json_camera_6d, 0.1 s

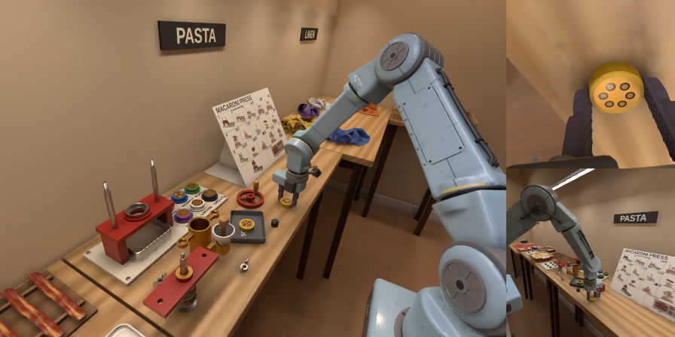R 128 108 870, -7 88 48, -76 -35 55, 41. Base. Camera 528, 7 -87 -48
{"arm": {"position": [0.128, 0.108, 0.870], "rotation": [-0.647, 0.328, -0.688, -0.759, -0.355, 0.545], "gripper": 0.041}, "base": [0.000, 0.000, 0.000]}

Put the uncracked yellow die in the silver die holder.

{"arm": {"position": [0.129, 0.103, 0.867], "rotation": [-0.648, 0.328, -0.687, -0.759, -0.357, 0.545], "gripper": 0.032}, "base": [0.000, 0.000, 0.000]}
